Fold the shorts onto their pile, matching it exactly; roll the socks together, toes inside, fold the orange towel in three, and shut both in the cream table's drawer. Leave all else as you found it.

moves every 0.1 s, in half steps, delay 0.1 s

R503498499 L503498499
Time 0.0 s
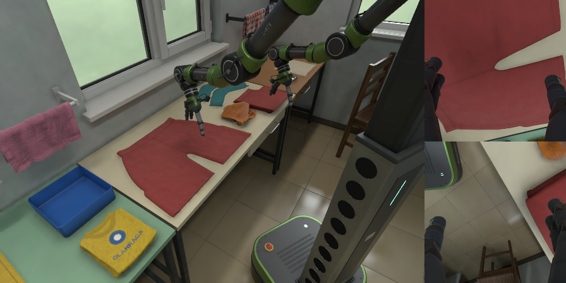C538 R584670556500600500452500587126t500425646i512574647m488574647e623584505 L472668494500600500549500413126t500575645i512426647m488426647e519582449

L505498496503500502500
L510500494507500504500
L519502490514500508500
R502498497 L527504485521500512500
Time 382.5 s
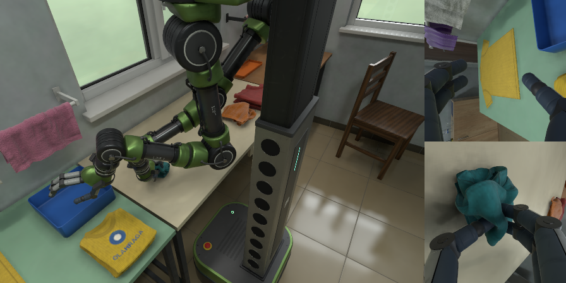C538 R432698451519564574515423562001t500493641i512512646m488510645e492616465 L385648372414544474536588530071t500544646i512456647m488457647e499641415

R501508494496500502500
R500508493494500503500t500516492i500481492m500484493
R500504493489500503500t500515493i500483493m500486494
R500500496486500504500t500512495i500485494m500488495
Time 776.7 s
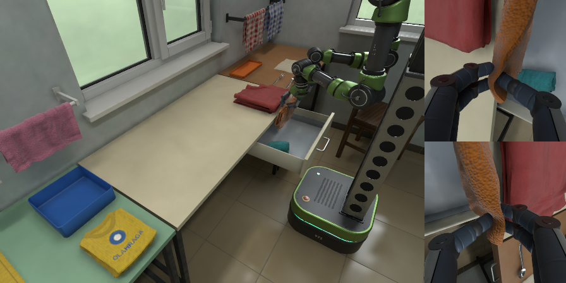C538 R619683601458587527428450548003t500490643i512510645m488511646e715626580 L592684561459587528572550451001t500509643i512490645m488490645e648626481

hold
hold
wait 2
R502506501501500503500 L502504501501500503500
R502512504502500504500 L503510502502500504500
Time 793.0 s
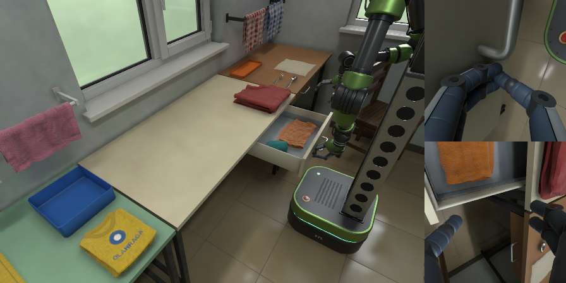C538 R656686594453583531431444546087t500447646i512552647m488552647e753612578 L630734514445575537562566458000t500507645i512500645m488500645e618616455

L462504526506500510500
L459504527506502510500
L458504529506500510500
L457504531508500509500t500498499i500496501
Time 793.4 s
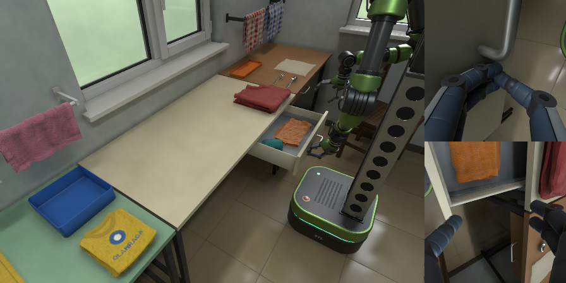C538 R656686594454583531431444546087t500447646i512552647m488552647e753612578 L624735519440569540557572461000t500507645i512500645m488500645e626617452

L456504532507500508500m500495501
L454504531507500508500
L456502532505500507500
L456502532503500506500
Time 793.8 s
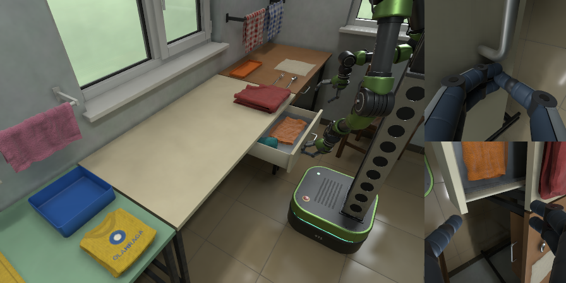C538 R656686594454583531431444546087t500447646i512552647m488552647e753612578 L616735524435563543552578465000t500507644i512500645m488500644e642619453

L456502532504500505500
L455502534504500505500t500499500i500496501
L454502536504498505500m500495502
L452502535504498505500t500499499
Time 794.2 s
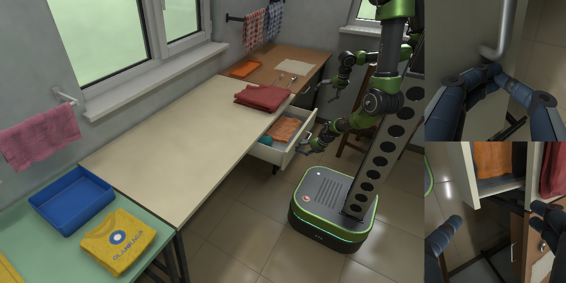C538 R656686594453583531431444546087t500447646i512552647m488552647e753612578 L609735528433559545548581467000t500507644i512500645m488500644e650620459

L451500537504500505500m500495502
L451500537504500505500
L451500537504500505500
L450500538504500505500t500499500i500495502m500494502
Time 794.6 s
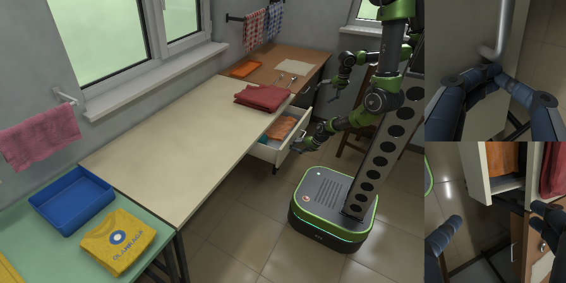C538 R656686594453583531431444546087t500447646i512552647m488552647e753612578 L602735533431555546545583468000t500507644i512500644m488500644e653622465

L450500538505500503500
L449500540505500503500
L449500540
L448500539502498504500
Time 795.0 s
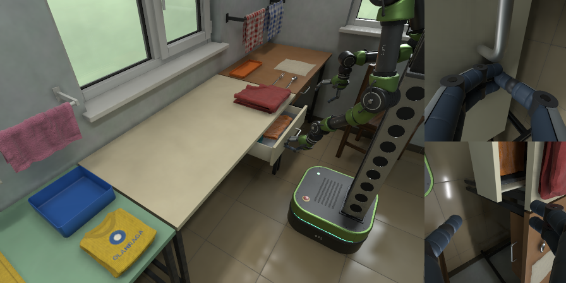C538 R656686594453583531431444546087t500447646i512552647m488552647e753612578 L595735538429553547543585470000t500507644i512500644m488500643e653624472

L447500541502498504500
L447500541504500505500
L447498541
L447498541502500504500t500500499
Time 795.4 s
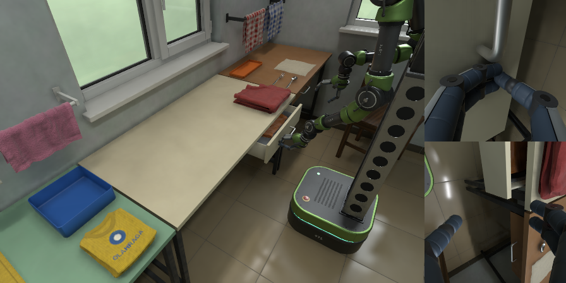C538 R656686594453583531431444546087t500447646i512552647m488552647e753612578 L588736542428551547542586471000t500507644i512500644m488500643e652625477

L447498541502500504500i500494502
L447498541504500505500
L450498538
L453498538i500494503
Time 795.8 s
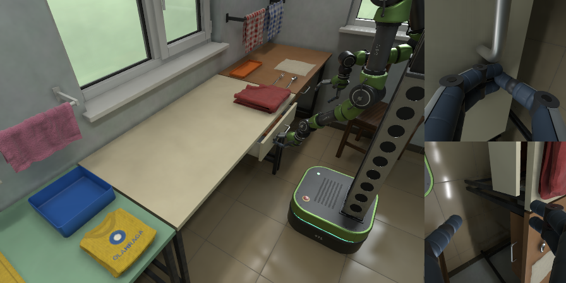C538 R656686594454583531431444546087t500447646i512552647m488552647e753612578 L581736547427549548540587472000t500508643i512500643m488500643e648626483

L460498533503500502500
L467498529t500500501m500494503
L475498523i500494503
hold
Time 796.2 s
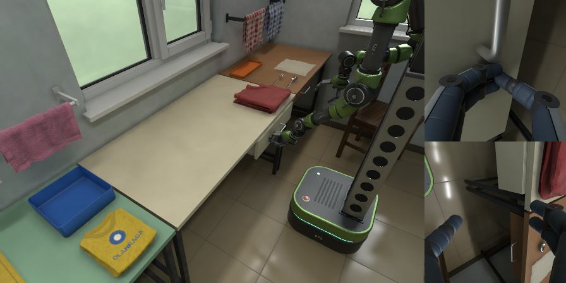C538 R656686594454583531431444546087t500447646i512552647m488552647e753612578 L576736550427548548540588474000t500508643i512500643m488500643e644626488

hold
Lm500494503
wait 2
L484496516
L480496519
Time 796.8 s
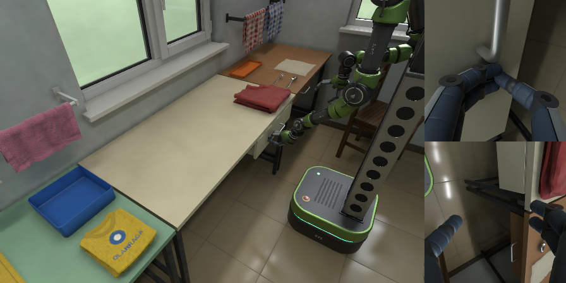C538 R656686594454583531431444546087t500447646i512552647m488552647e753612578 L575736551427548548540588474000t500508644i512500643m488500643e644626488

L479496520
L478496522
hold
hold
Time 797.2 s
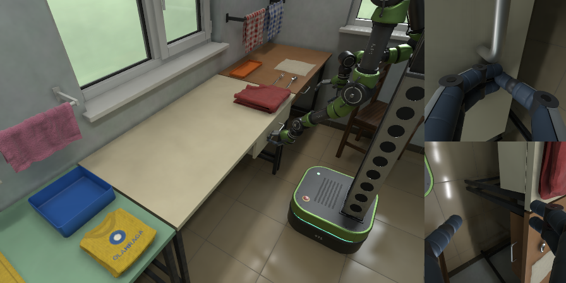C538 R656686594454583531431444546087t500447646i512552647m488552647e753612578 L574736551427548548540588474000t500508644i512500643m488500643e643626489

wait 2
L484496516i500493503
L480496519
L478496522
L478496522
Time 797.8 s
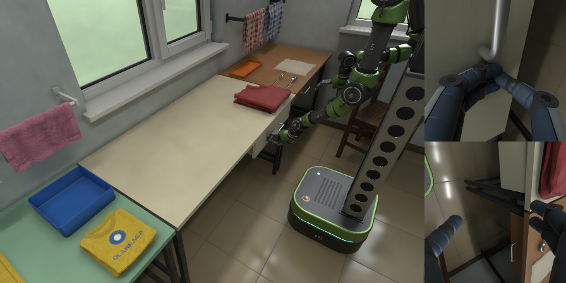C538 R656686594454583531431444546087t500447646i512552647m488552647e753612578 L573736552427548548540588474000t500508644i512500643m488500643e642626490

L478496522
L478496522
hold
hold
